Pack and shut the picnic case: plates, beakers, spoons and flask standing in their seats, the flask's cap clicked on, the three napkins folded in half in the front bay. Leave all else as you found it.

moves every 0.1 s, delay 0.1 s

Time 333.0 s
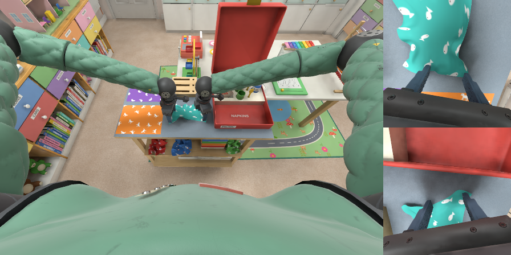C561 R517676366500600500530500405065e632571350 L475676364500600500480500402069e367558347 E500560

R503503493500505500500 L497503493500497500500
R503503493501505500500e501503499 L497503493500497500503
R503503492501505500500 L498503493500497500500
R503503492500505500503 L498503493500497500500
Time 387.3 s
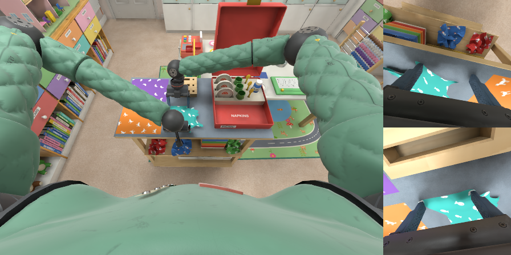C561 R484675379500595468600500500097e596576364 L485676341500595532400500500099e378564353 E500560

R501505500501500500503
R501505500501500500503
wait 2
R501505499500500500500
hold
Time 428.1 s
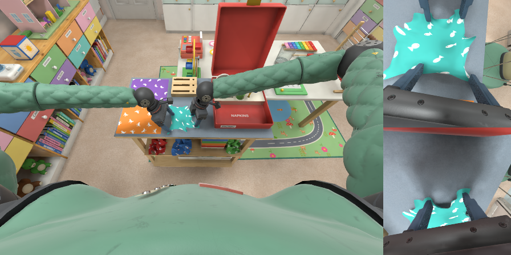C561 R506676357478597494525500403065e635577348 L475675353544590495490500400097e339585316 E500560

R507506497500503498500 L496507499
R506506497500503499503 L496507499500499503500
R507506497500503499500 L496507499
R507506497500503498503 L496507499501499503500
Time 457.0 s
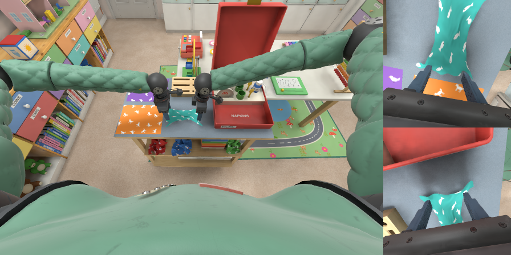C561 R512669363495600500499500400068e630563352 L471669363506600501499501400065e352577332 E500560

R500499498e490499505
R500500499500500499497e497502502 L500499499500500502500
R501499499
L501499499500500500500
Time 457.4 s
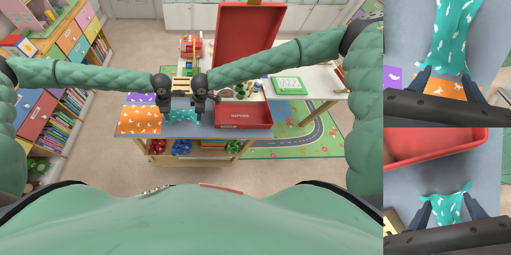C561 R512669363500600500499500400068e626562354 L471669363500600501499501400065e354576334 E500560

hold
hold
hold
R498503502 L503502500500500494503
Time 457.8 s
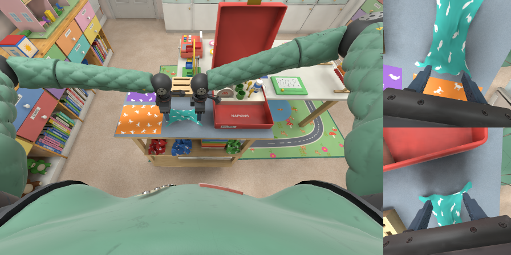C561 R512669363500600500499500400065e627562354 L471669363500600500499500400065e355576334 E500560

R496507505 L506506502499500489500
R497510503 L504509502499500492500
R499511500 L502511500e502507500
R500510499 L501510499e504504503
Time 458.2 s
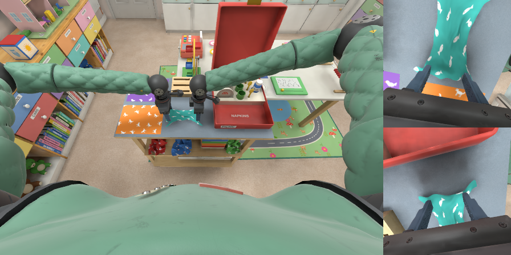C561 R511673364500600500499500400065e625564354 L473673364510599499499499400068e352579331 E500560

R501508499 L501508499
R501505499 L501505499
R501504499 L501504499
hold
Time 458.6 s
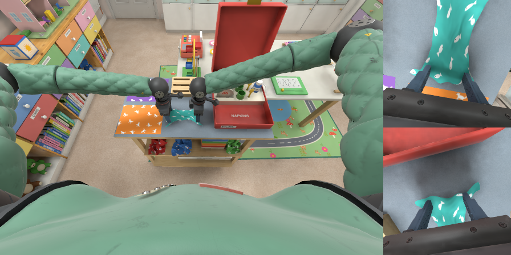C561 R511676364500600500499500400065e624566354 L472676364510599500499500400068e352580331 E500560

R500503499 L501503499
R500503499500500500494 L501503499500500500492
hold
hold
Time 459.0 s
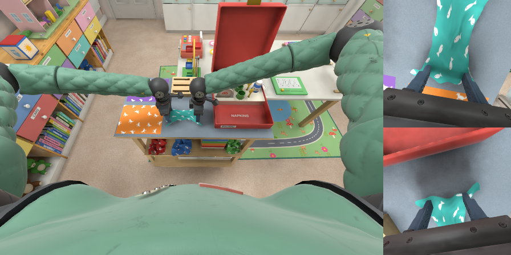C561 R511676365500600500499500400059e624567355 L472676364510600500499500400060e352580332 E500560

hold
R501503499500500500493 L501503499500500500494
hold
hold
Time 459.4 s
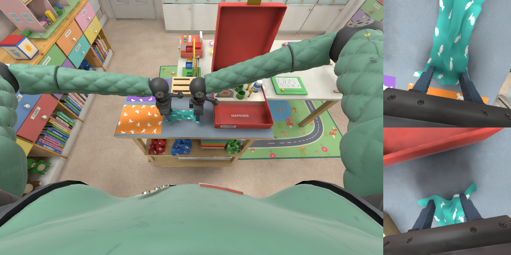C561 R511676365500600500499500400053e624567355 L472676365510600500499500400055e353580332 E500560

hold
R501503499500500500493 L501503498500500499492
hold
hold
hold
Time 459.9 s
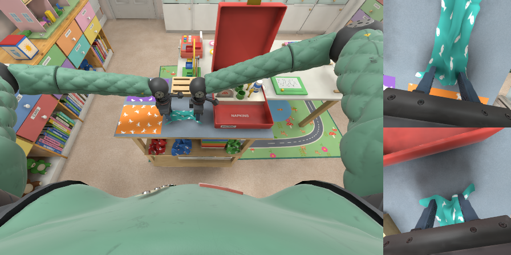C561 R511676365500600500499500400046e624567355 L472676364511599500499500400047e352580332 E500560

R501503498500500500493 L500503499500500500493
hold
hold
hold
R501503498500500500493 L501503499500500500493
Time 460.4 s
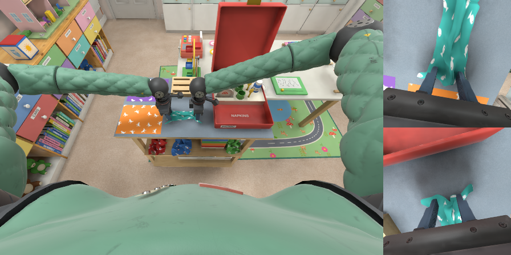C561 R511676365500600500499500400039e624567355 L472676364511599500499500400040e352580331 E500560

hold
hold
hold
R501503499500500500493 L500503498500500500493
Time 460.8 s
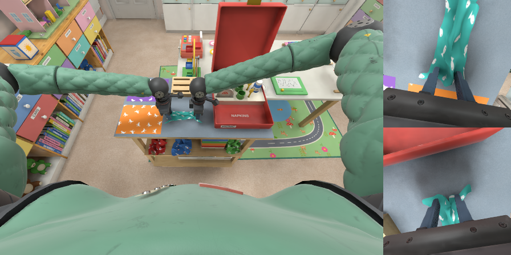C561 R511676365500600500499500400033e624567355 L472676364511599500499500400034e352580332 E500560

hold
hold
hold
R501503499500500500493 L501503499500500500492
hold
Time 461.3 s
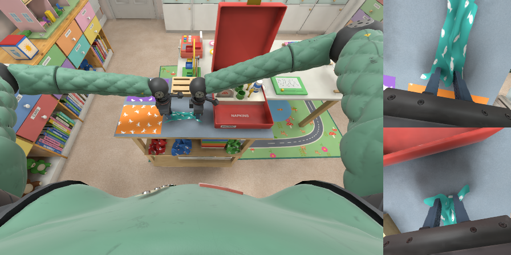C561 R511676365500600500499500400020e624567355 L472676364511599500499500400020e352580331 E500560

hold
hold
R501503498500500500493 L501503498500500500494
hold
hold
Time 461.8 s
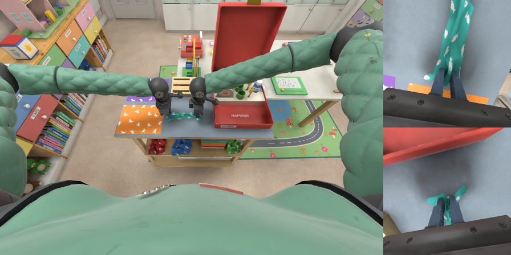C561 R511676365500600500499500400013e624567355 L472676364510599500500500400014e352580331 E500560

hold
R501503498500500500495 L500503499500500500494
hold
L501503499500500500503
hold
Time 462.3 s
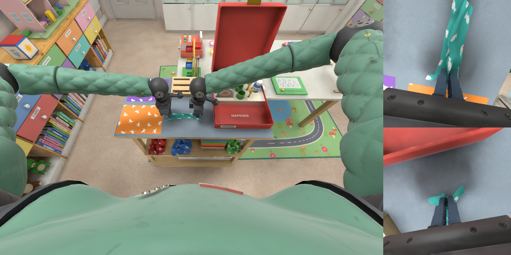C561 R511676365500600500499500400006e624567355 L472676364510599500499500400006e352580332 E500560

R501503499500500500495 L500503499500500500495
hold
hold
hold
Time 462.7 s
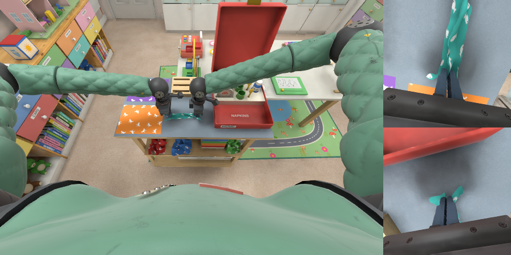C561 R511676365500600500499500400002e624567355 L472676364510599500499500400002e352580332 E500560

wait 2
R501501499 L501501498
R501498499 L501498498
R501493499 L501494499
R501488498 L501488499
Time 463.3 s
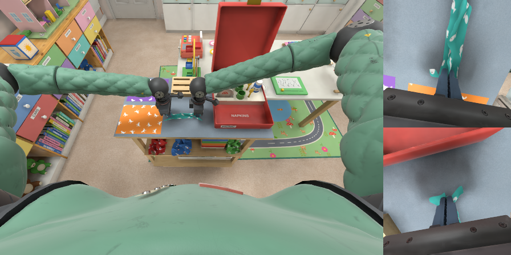C561 R511676365500600500499500400002e624567355 L472676364510599500499500400002e352580331 E500560

R501482498e500490501 L501482498
R501479498e500488501 L500479498
R501475499e503486500 L500475499
R501474498e501487500 L501473499
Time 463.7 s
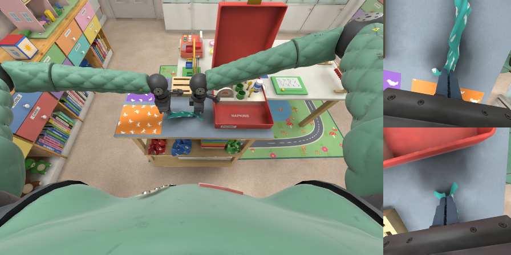C561 R511669364500600500499500400002e625562354 L472669364511599500499500400002e351577330 E500560

R501472499 L501471500
R501472500 L501472499
R501476499 L501476499
R501479499 L501480499
